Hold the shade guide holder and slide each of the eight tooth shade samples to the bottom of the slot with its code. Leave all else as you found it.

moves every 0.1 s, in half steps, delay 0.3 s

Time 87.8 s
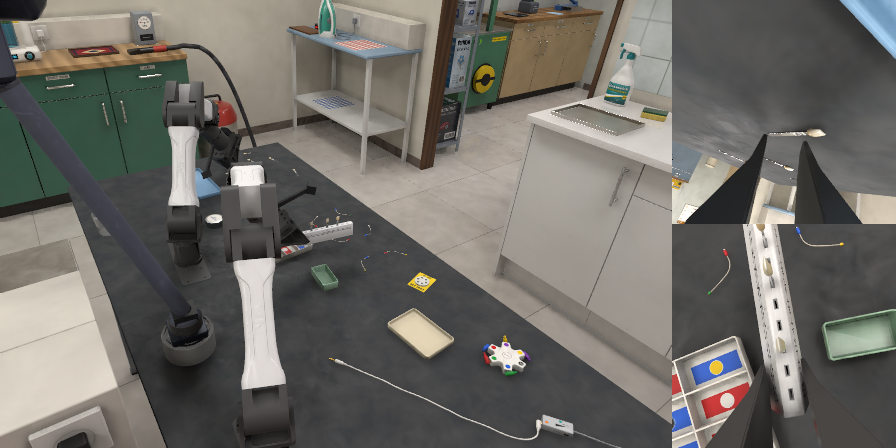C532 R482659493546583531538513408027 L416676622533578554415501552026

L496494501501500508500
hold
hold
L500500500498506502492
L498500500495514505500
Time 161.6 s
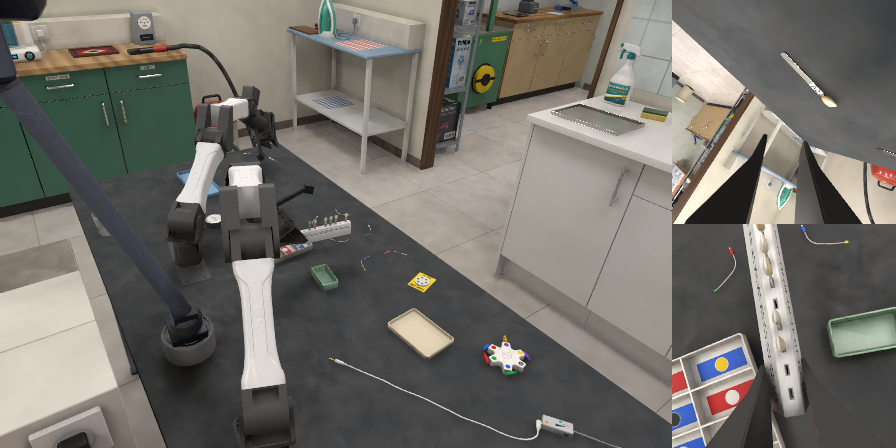C532 R481659494546582532538514409027 L449669656538561570407525528026

L500548500
L500536500
L500524498
L498516498500502502500
L493514491498504502500
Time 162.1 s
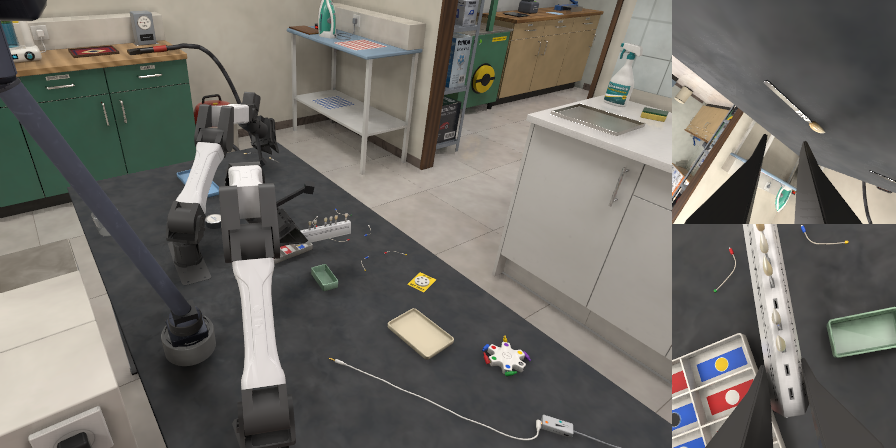C532 R481659494546582532538514409027 L449677656538561570407525528026

L485512482496508503500
L481514466493514505500
L477516451489516508500
L479518440487518508500
L487518435487518508500
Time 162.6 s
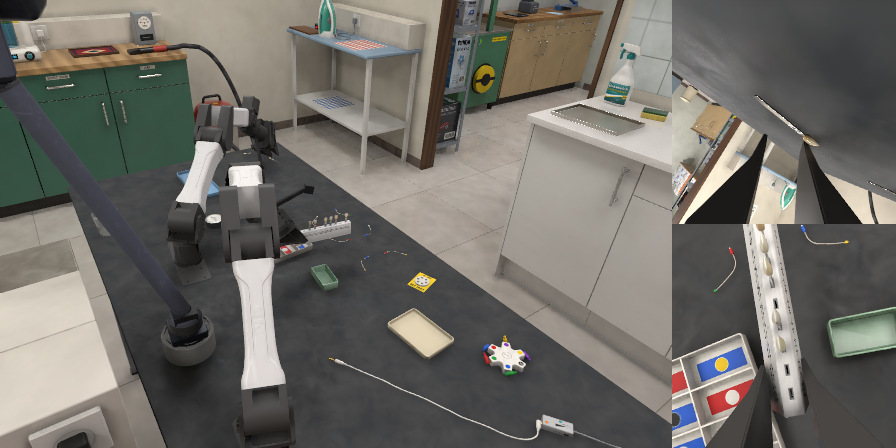C532 R481659494546582532538514409027 L448677655540559570408524532026

L498518430487520508500
L507516426487520508500
L516516429485520508500
L525514434485518508500
L534512441485518506500
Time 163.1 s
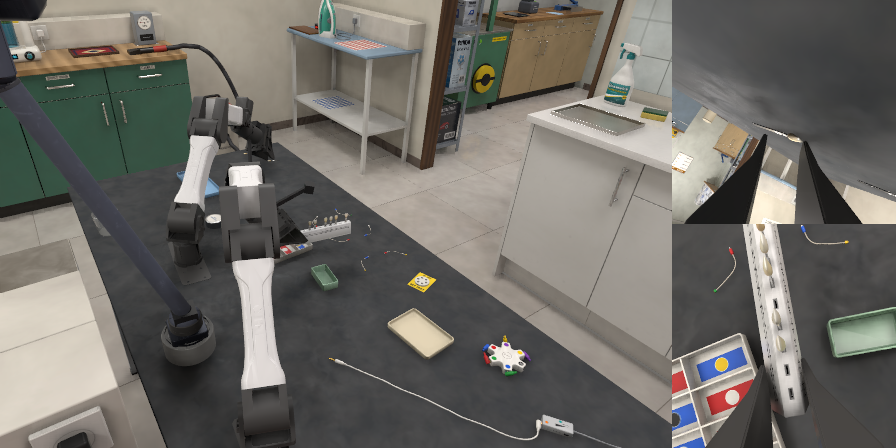C532 R481659494546582532538514409027 L445677646546563563412520544026

L535510448487516506500
L520502469490510514500
L504494489496504525500
L491486505501502532500
L484486514505500534500
